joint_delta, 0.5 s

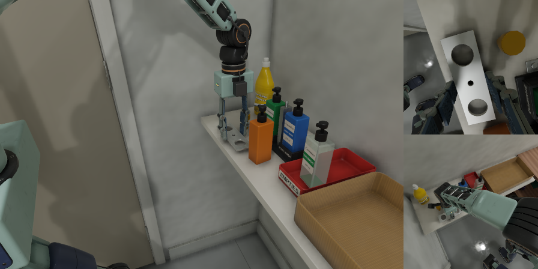R joints -30 59 -14 77 17 46 -71, 583 214 33, 0 0 -100, 99 -14 0, 50. Torso joints 351. Camera 213 -367 421, 36 79 -50, 89 -44 -6

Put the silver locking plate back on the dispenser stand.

R507423490459469614515490
